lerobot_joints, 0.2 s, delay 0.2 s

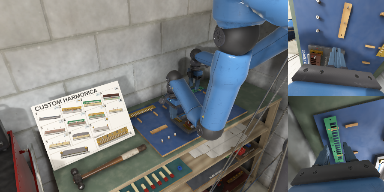R joints -1 36 54 0 -90 -89, 640 -204 61, 0 0 -100, -100 1 0, 46. L joints -13 3 106 0 -108 -77, 438 132 77, 1 0 -100, 100 0 1, 3. Torso joints 780. Base. Camera -287 726 757, 74 -43 -51, -53 -85 -5
{"right_j1.pos": -1.1, "right_j2.pos": 35.9, "right_j3.pos": 54.0, "right_j4.pos": 0.2, "right_j5.pos": -89.8, "right_j6.pos": -88.5, "right_grip.pos": 49, "left_j1.pos": -13.2, "left_j2.pos": 2.6, "left_j3.pos": 106.2, "left_j4.pos": -0.1, "left_j5.pos": -108.5, "left_j6.pos": -77.0, "left_grip.pos": 3, "t1.pos": 780.2, "forward.pos": 0.0, "left.pos": 0.0, "turn_left.pos": 0.0}

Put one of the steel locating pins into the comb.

{"right_j1.pos": -1.1, "right_j2.pos": 35.9, "right_j3.pos": 54.0, "right_j4.pos": 0.2, "right_j5.pos": -89.8, "right_j6.pos": -88.6, "right_grip.pos": 49, "left_j1.pos": -27.4, "left_j2.pos": 3.9, "left_j3.pos": 105.8, "left_j4.pos": 0.0, "left_j5.pos": -109.8, "left_j6.pos": -62.7, "left_grip.pos": 5, "t1.pos": 780.3, "forward.pos": 0.1, "left.pos": -0.1, "turn_left.pos": 0.0}
